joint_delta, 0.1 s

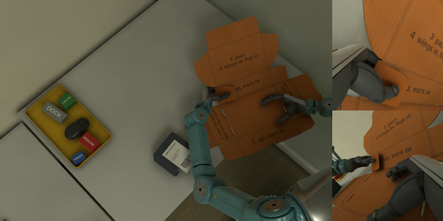R joints 18 24 -25 89 103 -38 -2, 479 -50 781, -14 96 -24, 99 15 1, 85, tips 15 -3 125, 21 96 126, 4 98 126. L joints 44 21 -30 66 83 -46 42, 627 87 799, -4 -97 -25, -89 -8 44, 18, tips 16 -31 123, 21 -62 125, 4 -66 124. Torso joints 237. Base. Camera 74 564 2180, 38 -14 -92, -38 -93 -1

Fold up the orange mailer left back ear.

R506499491481493498516506t500500500i500500500m486510498 L497504499511495500510493t500495500i500505499m500502500 T499 B500500500
